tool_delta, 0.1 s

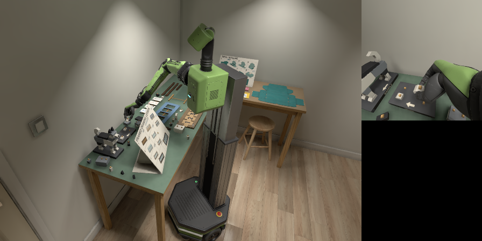R -381 940 1371, -17 80 -57, -92 8 38, 7, tips 16 31 124, 16 61 125, 6 45 63, -10 43 56. Base. Camera 1072, 1 57 82, 100 -2 0

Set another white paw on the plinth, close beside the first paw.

R486501517500500500493t501511497i502490497m500500500r500500500
